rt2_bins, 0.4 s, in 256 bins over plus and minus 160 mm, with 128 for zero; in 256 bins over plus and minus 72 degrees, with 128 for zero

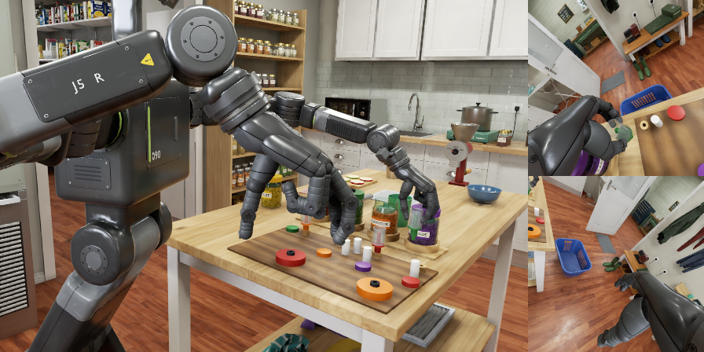R 416 -365 315, 0 0 -100, 97 26 0, 91, tips 15 -6 124, 24 100 125, 6 100 125, -10 41 66, -21 39 60. L 625 325 144, 0 -1 -100, -98 19 -1, 26, tips 15 -25 124, 24 -66 126, 6 -66 125, -10 -42 56, -22 -42 51. Base. Camera 497 -830 480, -24 95 -21, 97 25 3

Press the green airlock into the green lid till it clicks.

0 128 129 128 128 128 128 13 128 128 128 128 128 128 128 128 128 128 128 128 128 128 128 81 198 151 128 128 140 225 128 128 128 128 128 128 128 128 128 128 128 128 128 128 128 128 128 128
